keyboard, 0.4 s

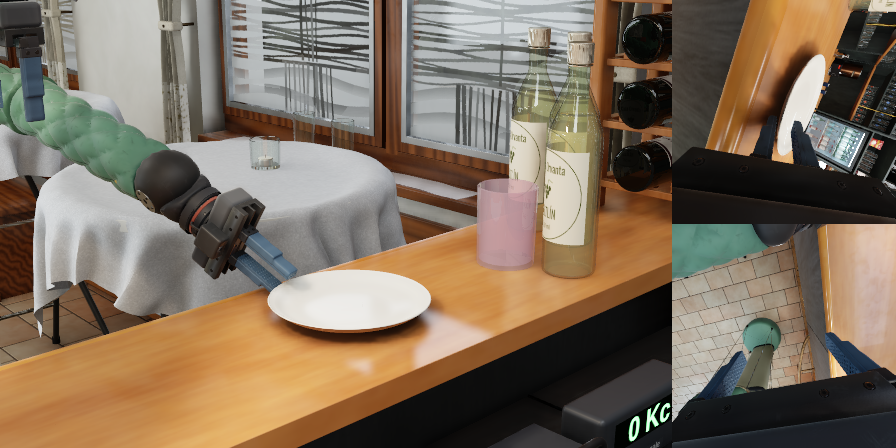R -388 182 1121, 0 100 0, 66 0 -76, 110. L -76 412 1131, 74 50 -46, 42 -87 -27, 22. Camera 1629, 0 29 96, 100 1 0

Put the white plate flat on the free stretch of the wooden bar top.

L> a36 r19 w22
